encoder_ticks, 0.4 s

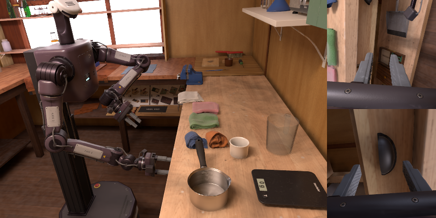R joints -10 12 -23 76 26 18 -72, 545 -202 763, 100 -1 -9, 9 0 100, 69. L joints 73 16 -131 127 46 -93 -6, 359 -27 911, 75 -15 -65, -66 0 -75, 27. Torso joints 753. Base. Camera 684 -1155 1514, -14 90 -42, 99 12 -7
1939,2180,1784,2909,2345,2249,1231,69,2880,2232,553,3488,2572,989,1985,27,753,0,0,2048

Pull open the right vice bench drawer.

1954,2172,1785,2886,2347,2262,1230,69,2881,2232,552,3488,2572,989,1985,27,753,0,0,2048
